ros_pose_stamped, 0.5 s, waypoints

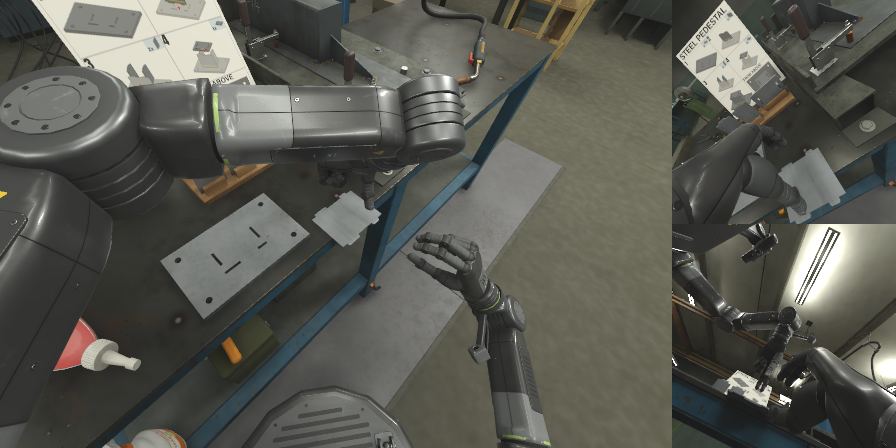R 406 -217 2, 61 79 0, 0 0 100, 36, tips 15 21 125, 24 72 125, 6 72 125, -10 40 66, -22 39 59. L 506 -100 77, -1 1 -100, -79 -61 0, 78, tips 16 -1 126, 24 -93 125, 6 -94 125, -10 -40 66, -22 -39 60. Base. Head -8 42. Camera 179 -22 449, 56 -10 -82, -14 -99 2
right_pose: {position: {x: 0.4058, y: -0.2165, z: 0.0016}, orientation: {x: 0.227, y: 0.670, z: 0.670, w: 0.227}}
right_gripper: {position: 0.0360}
right_thumb: {thumb_x: 0.0153, thumb_y: 0.0212, thumb_z: 0.1246}
right_index: {index_x: 0.0236, index_y: 0.0720, index_z: 0.1251}
right_middle: {middle_x: 0.0061, middle_y: 0.0723, middle_z: 0.1252}
right_ring: {ring_x: -0.0100, ring_y: 0.0400, ring_z: 0.0657}
right_little: {little_x: -0.0217, little_y: 0.0393, little_z: 0.0592}
left_pose: {position: {x: 0.5063, y: -0.1002, z: 0.0773}, orientation: {x: -0.898, y: 0.441, z: 0.005, w: 0.003}}
left_gripper: {position: 0.0781}
left_thumb: {thumb_x: 0.0156, thumb_y: -0.0006, thumb_z: 0.1258}
left_index: {index_x: 0.0237, index_y: -0.0932, index_z: 0.1253}
left_middle: {middle_x: 0.0062, middle_y: -0.0943, middle_z: 0.1253}
left_ring: {ring_x: -0.0099, ring_y: -0.0399, ring_z: 0.0663}
left_little: {little_x: -0.0216, little_y: -0.0392, little_z: 0.0596}
base: {forward: 0.0000, left: 0.0000, turn_left: 0.000}
head: {pan: -0.141, tilt: 0.735}

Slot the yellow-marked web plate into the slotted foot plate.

right_pose: {position: {x: 0.4159, y: -0.1989, z: 0.0019}, orientation: {x: 0.227, y: 0.670, z: 0.670, w: 0.227}}
right_gripper: {position: 0.0363}
right_thumb: {thumb_x: 0.0154, thumb_y: 0.0209, thumb_z: 0.1247}
right_index: {index_x: 0.0235, index_y: 0.0726, index_z: 0.1254}
right_middle: {middle_x: 0.0061, middle_y: 0.0731, middle_z: 0.1257}
right_ring: {ring_x: -0.0101, ring_y: 0.0401, ring_z: 0.0663}
right_little: {little_x: -0.0215, little_y: 0.0393, little_z: 0.0592}
left_pose: {position: {x: 0.5462, y: -0.0402, z: 0.1526}, orientation: {x: -0.897, y: 0.440, z: 0.038, w: 0.017}}
left_gripper: {position: 0.0455}
left_thumb: {thumb_x: 0.0154, thumb_y: -0.0157, thumb_z: 0.1246}
left_index: {index_x: 0.0237, index_y: -0.0754, index_z: 0.1255}
left_middle: {middle_x: 0.0061, middle_y: -0.0721, middle_z: 0.1254}
left_ring: {ring_x: -0.0099, ring_y: -0.0398, ring_z: 0.0663}
left_little: {little_x: -0.0212, little_y: -0.0393, little_z: 0.0593}
base: {forward: -0.0001, left: 0.0000, turn_left: 0.000}
